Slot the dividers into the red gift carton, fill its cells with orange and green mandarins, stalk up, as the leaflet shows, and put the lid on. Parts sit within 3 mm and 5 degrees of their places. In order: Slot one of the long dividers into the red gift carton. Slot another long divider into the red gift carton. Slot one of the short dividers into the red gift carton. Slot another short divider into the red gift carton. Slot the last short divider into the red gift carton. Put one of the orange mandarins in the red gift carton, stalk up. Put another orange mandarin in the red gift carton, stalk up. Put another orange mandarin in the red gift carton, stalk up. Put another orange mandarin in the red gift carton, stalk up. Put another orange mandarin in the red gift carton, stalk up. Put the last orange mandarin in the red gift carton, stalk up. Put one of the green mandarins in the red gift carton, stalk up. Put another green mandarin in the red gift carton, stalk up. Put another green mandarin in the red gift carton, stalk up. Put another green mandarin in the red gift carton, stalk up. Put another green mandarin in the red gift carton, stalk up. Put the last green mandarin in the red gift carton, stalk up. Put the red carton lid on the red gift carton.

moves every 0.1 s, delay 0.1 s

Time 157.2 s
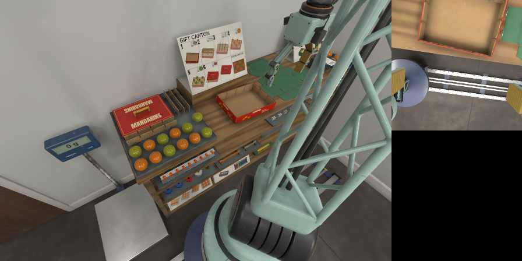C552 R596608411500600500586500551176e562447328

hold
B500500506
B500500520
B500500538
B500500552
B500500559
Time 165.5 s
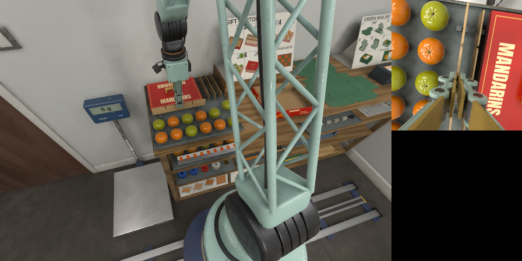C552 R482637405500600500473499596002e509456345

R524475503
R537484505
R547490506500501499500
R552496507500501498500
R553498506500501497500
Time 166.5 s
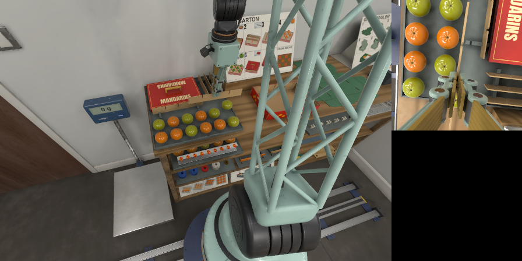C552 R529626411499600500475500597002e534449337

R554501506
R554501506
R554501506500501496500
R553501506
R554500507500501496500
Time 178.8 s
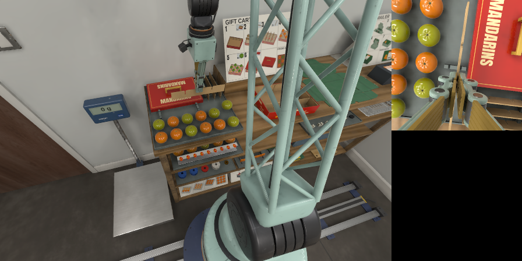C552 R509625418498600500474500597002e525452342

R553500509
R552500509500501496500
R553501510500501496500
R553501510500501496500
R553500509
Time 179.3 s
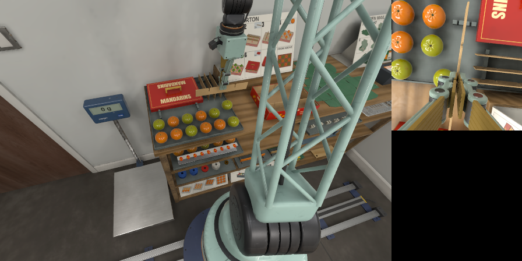C552 R538626423500600500476500597002e538452344

R553500509501501497500
R553501509501502497500
R553501509
R553501509500501496500
R553500510
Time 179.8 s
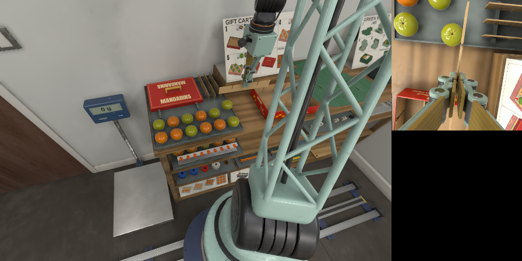C552 R567626427500600500478500598002e551454347

R553500509501501496500
R554501509
R553501509501501497500
R552502510500502497500
R551503509
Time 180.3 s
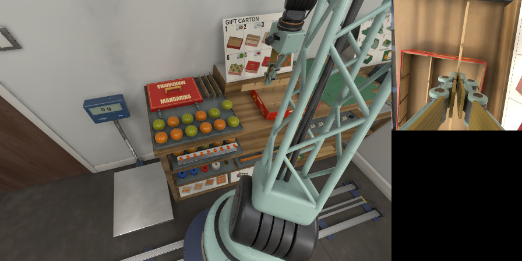C552 R595625432502600501480500598002e565458351

R549505509
R541507507501500497500
R531509506
R519509504
R510508502
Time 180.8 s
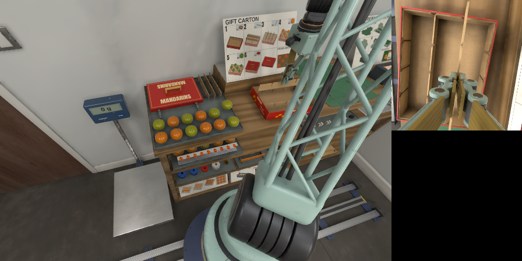C552 R617629436503600501481500598002e577463356

R503506501
hold
hold
hold
R500502500
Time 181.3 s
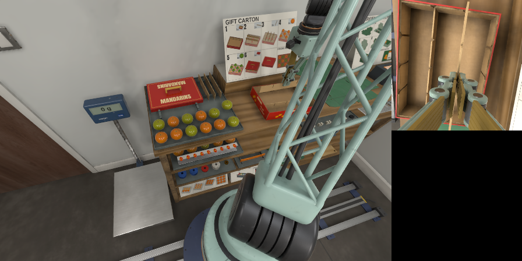C552 R619631436505600501481500598002e578465358

R500504501
R501506501
R501507500
R500508500
R499508500
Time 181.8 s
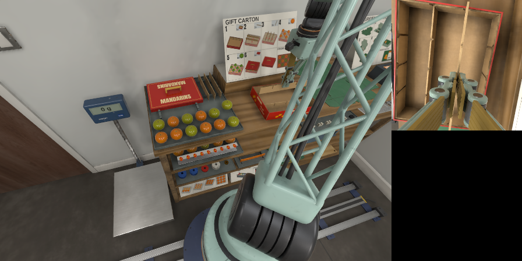C552 R619633436505600501481500598002e579466359

R498507500
R498506499
R498507499
R500509500500500501500
R501511501500500502500
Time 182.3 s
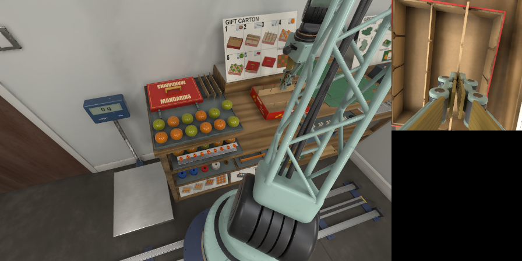C552 R618637436505600501481500598002e580467361

R502513501499500503500
R502514500500500503500
R502514500500500503500
R501513500
R501512500
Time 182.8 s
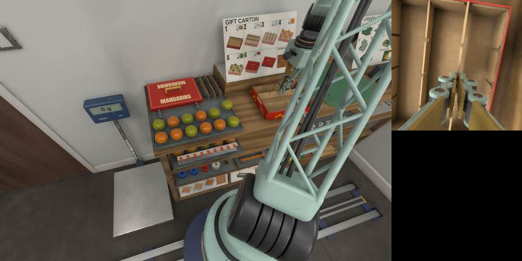C552 R619645436500600500481500598002e584472365

R500510500
R500507500
R500504500
hold
hold
R500500500
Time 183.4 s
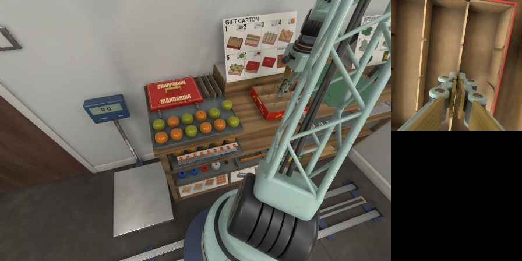C552 R619649436500600500481500598002e586474368

hold
hold
hold
R500500500500500500510
R500500500500500500508
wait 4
R500492500
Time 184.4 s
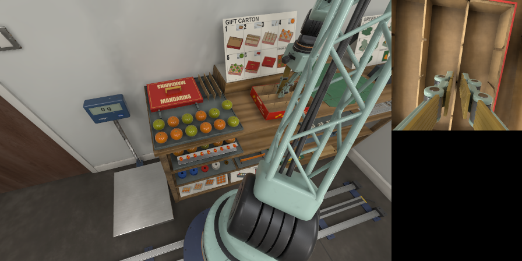C552 R619649436500600500481500598014e586474368

R500482500
R499469500500501500500
R496462500500502500500
R487460500500507500500
R478466501499512500500
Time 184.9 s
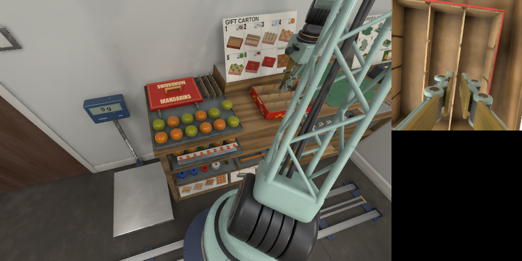C552 R618636436500600501483499598014e582468361

R470477501499516501500
R466486501499519501500
R464492501499519501500
R463496501499519501500
R464499501500519501500
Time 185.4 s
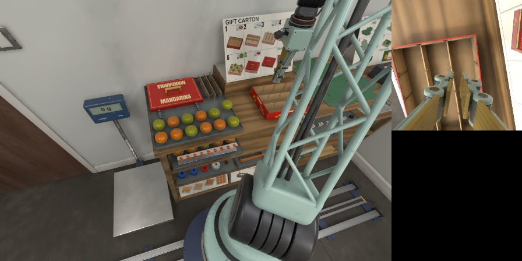C552 R603624437501600501513499599014e571461354

R464500501500519501500
R464500501500519501500
R463500501500519502500
R463500501500518502500
R464500502500518502500
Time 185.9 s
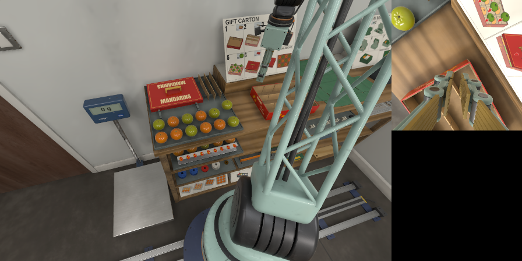C552 R582624437501600501549499587014e560458354

R464500502500519501500
R464501502500519501500
R464500503500518502500
R464500504500519502500
R464500504500519502500
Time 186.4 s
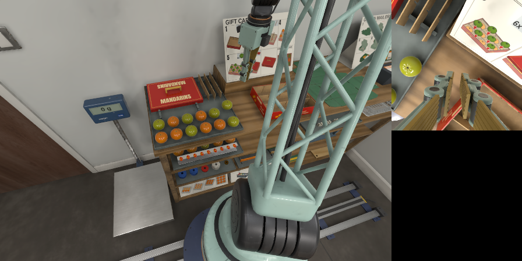C552 R562624439501600500576499565014e550457354

R464500504500518502500
R464500507500518502500
R463500510500517501500
R467502513500512501500
R473503516500507502500
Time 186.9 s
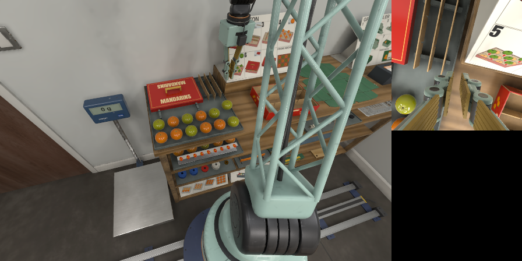C552 R542624442501600500594499534014e541458356

R482505513500504502500
R490505508
R496503503
hold
hold
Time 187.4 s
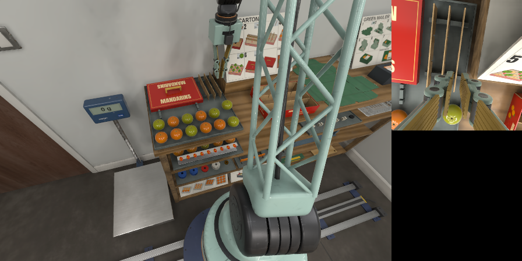C552 R533626448501600500596499526014e536461361

hold
R501509496
R502518492
R503525490
R503528490
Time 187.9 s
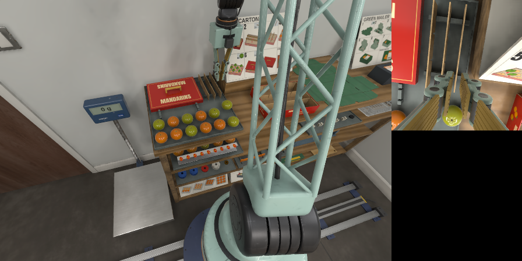C552 R534630446500600500596500526014e537462362

R502529493
R501527496
R500520499
R500513500
R500507500
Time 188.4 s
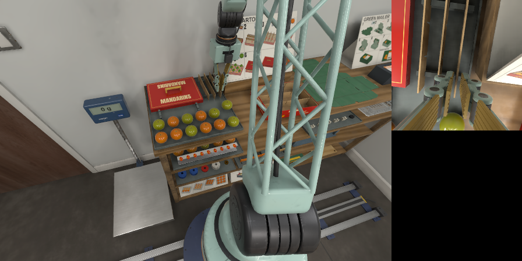C552 R535644443500600500596500526014e537467370

hold
hold
hold
R500500499500500500486
hold
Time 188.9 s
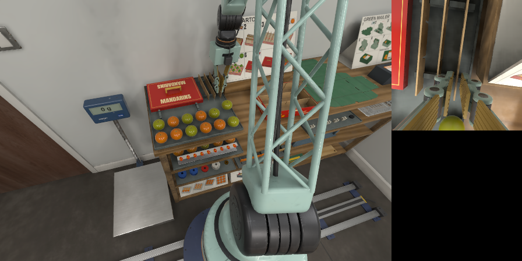C552 R535646443500600500596500526014e537468371

hold
hold
hold
hold
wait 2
R500491500
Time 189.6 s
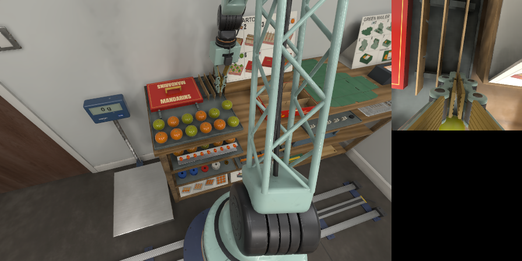C552 R535646443500600500596500526001e537468371

R500482500
R500471499
R501467497
R503469486
R506477474
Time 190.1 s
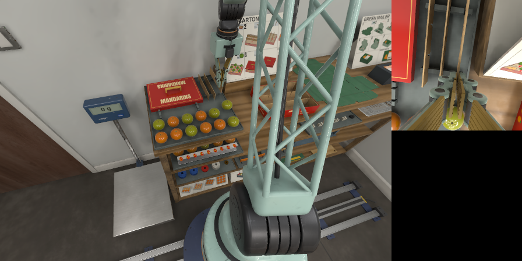C552 R535635442500600501596500526001e537462363

R508485460500500500500
R510490452500501500500
R513496448
R518499448498501500500
R526500453498501500500
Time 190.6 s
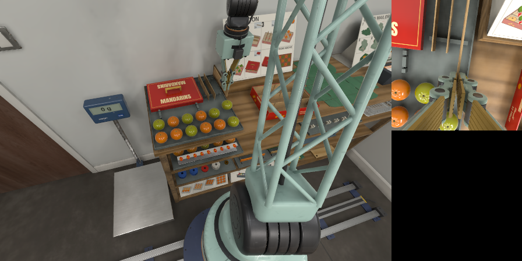C552 R540627420500600503597499526001e540451342

R535500460499501500500
R543500470
R550500480498502499500
R554501490498502498500
R555501496499501498500
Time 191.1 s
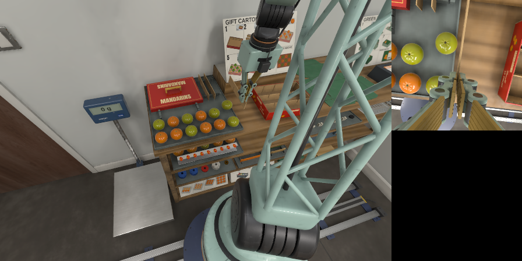C552 R560627401497600504597502524001e550446329

R555500502500501497500
R556500506
R555501510500502497500
R555501513
R555501513501501497500
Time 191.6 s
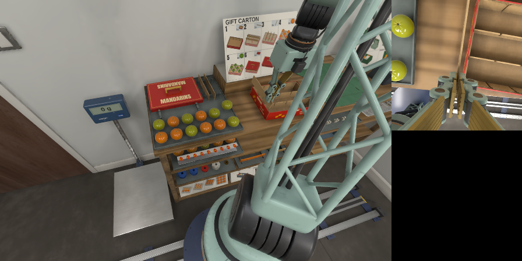C552 R589627402496600505598503522001e564449331

R555501514501501497500
R555501514501502497500
R555501514
R554503513501501498500
R551504513
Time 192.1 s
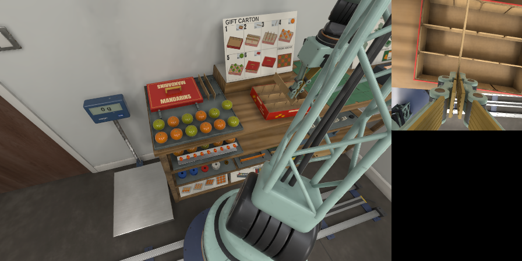C552 R619627409497600505598502520001e579454337

R543507511
R534509509501501497500
R522511506
R511509503
R504506501
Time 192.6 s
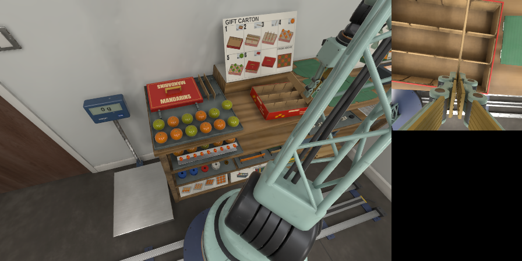C552 R639630414497600506598502518001e592461343

hold
hold
hold
R501502501
R501504501
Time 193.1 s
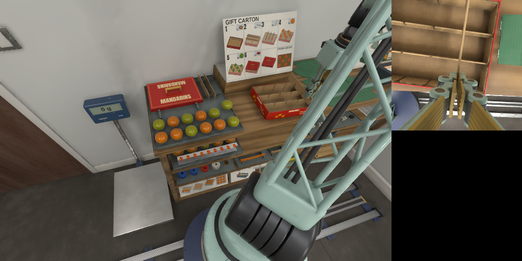C552 R640632414499600507598500518001e592461344

R501506500
R500506500
R500508500
R500509500
R501507499
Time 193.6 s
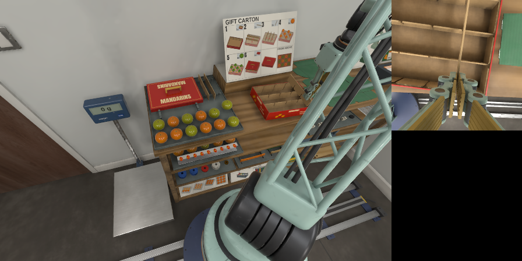C552 R640635414499600507598500518001e594463346

R500505497
R500506498
R500508500499500500500
R500509501497500499500
R499510502496500499500
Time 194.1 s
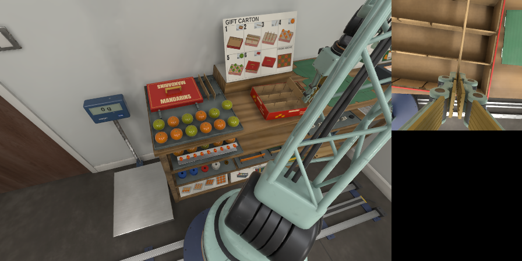C552 R640639414499600506598500518001e595464347

R499512503496500499500
R500513503497500499500
R500514501498500499500
R500512500
R499509500
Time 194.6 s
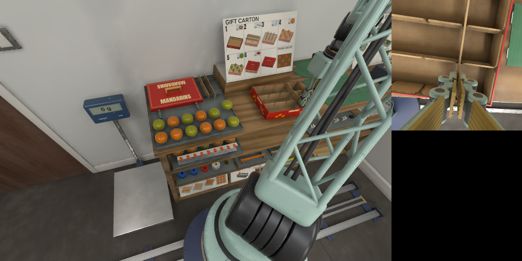C552 R640646415500600500598500518001e597469354

R499507500499500500500
R500504500
R501502501498500500500
hold
hold
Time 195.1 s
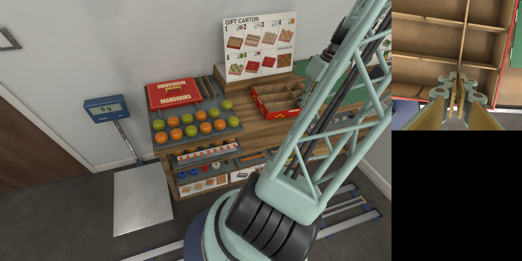C552 R640649415500600499598500519001e598471357

R500501500499500499500
hold
R500500500500500500500
hold
hold
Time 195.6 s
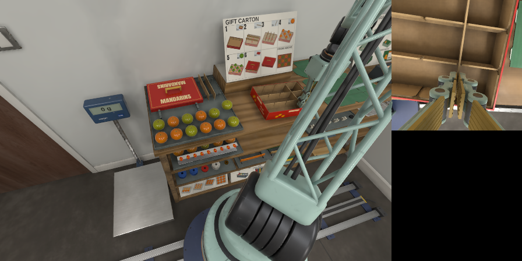C552 R640649415501600499598500519001e598471357

hold
hold
R500500500500500500510
R500500500500500500508
hold
hold
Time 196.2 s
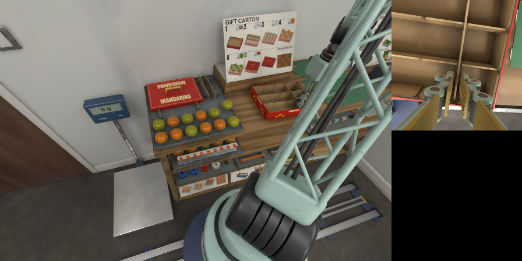C552 R640649415500600499598500519016e598471357

hold
hold
R500492500499500500500
R500483500
R499471500
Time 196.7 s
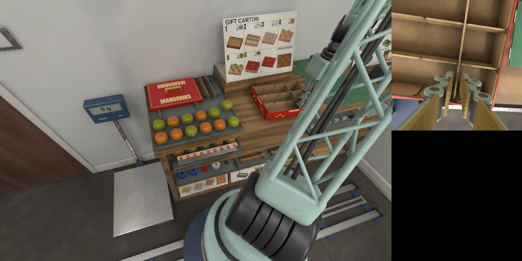C552 R640646415500600498598500519014e597470356

R497463501
R488461503
R478466505
R464475509499499500500
R454483512
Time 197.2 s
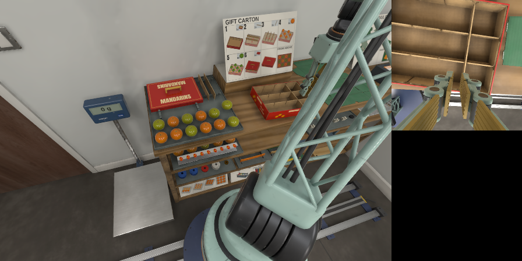C552 R633627417501600498598499519014e588462347

R448492514500499501500
R448497514
R447500514500498502500
R446501515
R446500514
